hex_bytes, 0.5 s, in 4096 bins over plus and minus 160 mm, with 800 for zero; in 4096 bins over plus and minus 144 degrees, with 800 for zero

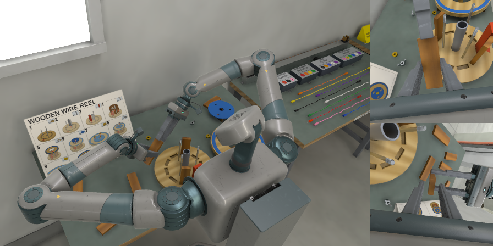R -23 1062 993, -48 71 -52, -47 -71 -53, 35. L -63 1110 950, 47 71 52, 74 -1 -67, 41. Base. Camera 2115, 5 69 72, 100 -8 0

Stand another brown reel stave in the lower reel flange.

8078028CE800802802B9E800800800800800800C65800800800
